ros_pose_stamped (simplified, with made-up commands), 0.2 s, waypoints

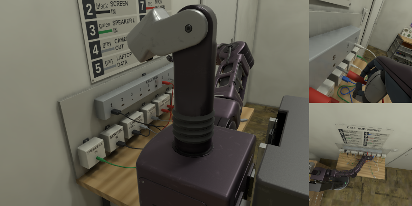R 409 -670 1051, 41 -1 -91, -2 -100 0, 2, tips 15 29 90, 15 49 91, 5 37 53, -9 35 47, -18 35 43. Base. Camera -82 302 1422, 51 -76 -40, -84 -54 -5
pose: {position: {x: 0.4090, y: -0.6705, z: 1.0512}, orientation: {x: 0.978, y: -0.012, z: 0.208, w: 0.003}}
gripper: {position: 0.0020}
thumb: {thumb_x: 0.0147, thumb_y: 0.0288, thumb_z: 0.0896}
index: {index_x: 0.0153, index_y: 0.0494, index_z: 0.0908}
middle: {middle_x: 0.0055, middle_y: 0.0374, middle_z: 0.0531}
ring: {ring_x: -0.0087, ring_y: 0.0350, ring_z: 0.0474}
little: {little_x: -0.0181, little_y: 0.0346, little_z: 0.0431}
base: {forward: 0.0000, left: 0.0000, turn_left: 0.000}

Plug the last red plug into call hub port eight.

pose: {position: {x: 0.4140, y: -0.6703, z: 1.0506}, orientation: {x: 0.978, y: -0.015, z: 0.209, w: 0.007}}
gripper: {position: 0.0000}
thumb: {thumb_x: 0.0185, thumb_y: 0.0501, thumb_z: 0.0752}
index: {index_x: 0.0203, index_y: 0.0283, index_z: 0.0756}
middle: {middle_x: 0.0055, middle_y: 0.0374, middle_z: 0.0530}
ring: {ring_x: -0.0089, ring_y: 0.0352, ring_z: 0.0472}
little: {little_x: -0.0177, little_y: 0.0342, little_z: 0.0433}
